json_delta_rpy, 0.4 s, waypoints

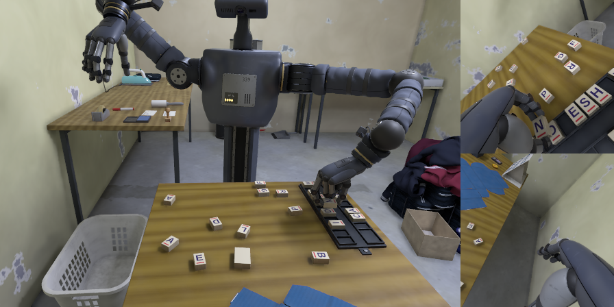R 478 -273 367, 0 0 -100, 100 0 0, 96, tips 15 -12 123, 21 106 124, 4 106 125, -13 107 122, -28 104 102. L 467 295 61, 0 0 -100, -10 100 0, 31, tips 15 -22 125, 23 -68 126, 6 -68 125, -10 -42 58, -22 -41 52. Base. Camera 1180 111 465, -92 -12 -38, -14 99 3

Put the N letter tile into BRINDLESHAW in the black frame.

{"right": {"position": {"x": 0.3, "y": -0.3, "z": -0.3}}, "left": {"position": {"x": 20.0, "y": 10.8, "z": -14.3}, "rotation": {"roll": -0.2, "pitch": -0.3, "yaw": 7.0}, "grip": 0.17, "thumb": {"thumb_x": 1.3, "thumb_y": -8.8, "thumb_z": -1.6}, "index": {"index_x": -0.5, "index_y": 4.4, "index_z": -0.9}, "middle": {"middle_x": 0.3, "middle_y": 3.0, "middle_z": -0.9}, "ring": {"ring_x": 0.7, "ring_y": 0.5, "ring_z": 0.2}, "little": {"little_x": 0.6, "little_y": 0.5, "little_z": 0.2}}}
